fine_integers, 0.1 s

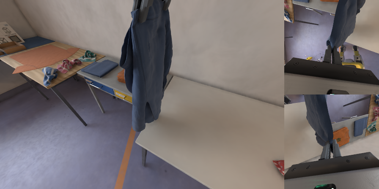R 505 -63 1335, 21 28 -94, 43 83 35, 9. L 381 4 1326, 21 28 -94, -43 -84 -34, 5. Base. Head 0 46. Camera 121 -1 1353, 70 0 -72, 0 -100 0
50484,-6261,133538,7109,28743,4942,876,38112,430,132622,-27267,6741,-2060,518,0,0,0,8,8008

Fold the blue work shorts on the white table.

50476,-6171,133563,7097,28737,4920,528,38113,635,132724,-27288,6750,-2066,256,1,2,494,8,8011
